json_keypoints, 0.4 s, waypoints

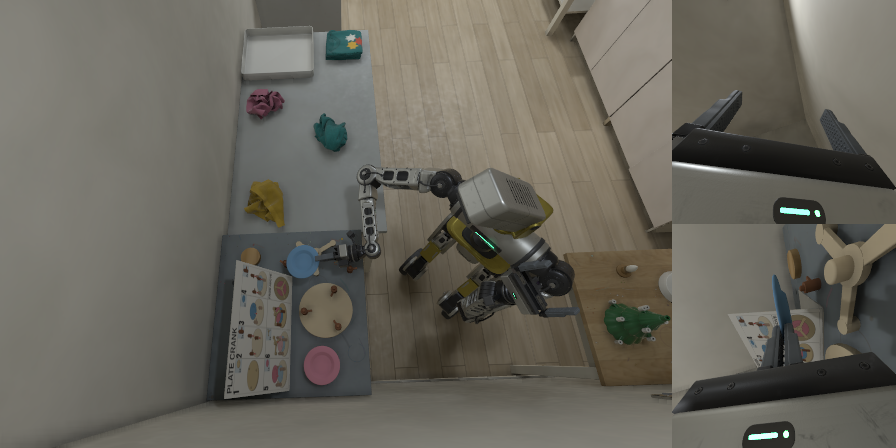R 525 -365 975, 80 -57 -19, -15 11 -98, 4. L 223 179 1440, -19 31 93, 19 94 -28, 110. Base. Camera 691 -27 2233, -23 -30 -93, -75 66 -3
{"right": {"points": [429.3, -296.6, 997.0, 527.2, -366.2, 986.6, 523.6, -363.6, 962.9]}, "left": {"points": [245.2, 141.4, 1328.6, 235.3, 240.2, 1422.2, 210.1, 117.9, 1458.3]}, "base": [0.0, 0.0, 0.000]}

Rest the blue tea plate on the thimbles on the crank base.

{"right": {"points": [471.7, -135.0, 979.8, 570.0, -204.1, 972.4, 567.6, -202.4, 952.1]}, "left": {"points": [245.0, 141.6, 1328.6, 235.0, 240.4, 1422.3, 209.8, 118.1, 1458.4]}}
